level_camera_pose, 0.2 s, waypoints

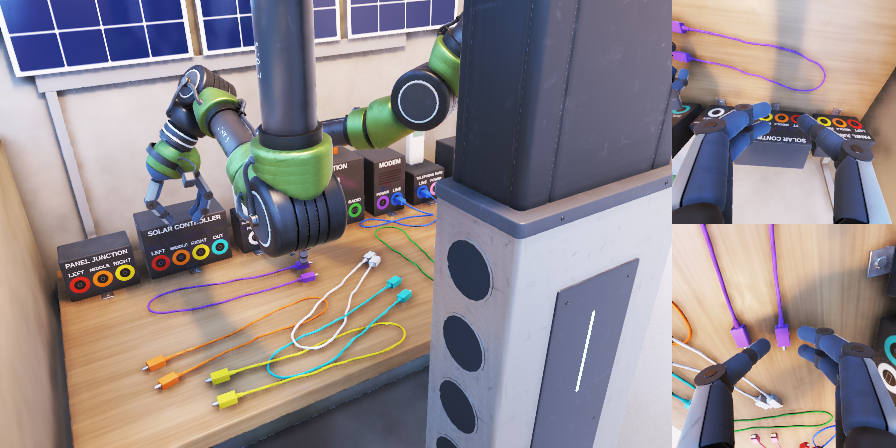R -101 547 964, 6 100 2, -35 0 94, 30, tips 0 -24 146, 12 23 147, -12 23 147. L -303 403 868, -8 98 15, -88 0 -48, 29, tips 0 24 146, 12 -22 147, -12 -22 147. Base. Camera 584, -2 45 89, 100 4 0
R475637491506600502465500594030t500500500i500500500m500500500 L424601467492598515412500452029t500500500i500500500m500500500 B500500500

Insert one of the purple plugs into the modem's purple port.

R475642491506600502464500593013t500509500i500490500m500492500 Li500499500m500499500
